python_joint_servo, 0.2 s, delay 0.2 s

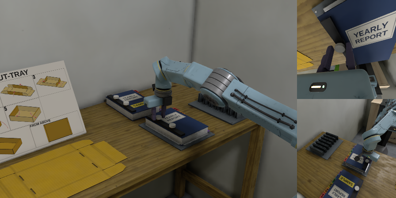R joints -10 74 -44 39 16 92 146, 773 -20 870, 0 0 -100, -17 -98 0, 33. Torso joints 514. Base. Camera -175 901 1531, 68 -61 -41, -66 -75 3
arm.servo_j([-0.179, 1.298, -0.767, 0.680, 0.283, 1.603, 2.554])
arm.gripper.move(0.033)
torso.move(0.514)
base.move(0.000, 0.000, 0.000)

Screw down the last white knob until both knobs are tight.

arm.servo_j([-0.108, 1.335, -0.630, 0.513, 0.124, 1.664, 1.889])
arm.gripper.move(0.031)
